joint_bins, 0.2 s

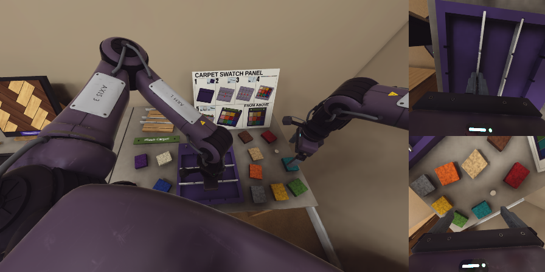R joints 116 37 -127 100 -66 16 -118, 500 -201 944, 0 0 -100, 100 -4 0, 110. L joints 99 22 -118 129 -66 -9 130, 289 76 860, 0 1 -100, 89 45 1, 4. Torso joints 731. Base. Head 22 55. Camera 124 27 1431, 54 21 -82, 37 -93 0

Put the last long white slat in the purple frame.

128 128 128 128 128 128 128 255 127 129 126 126 129 126 123 1 128 128 128 128 128 128
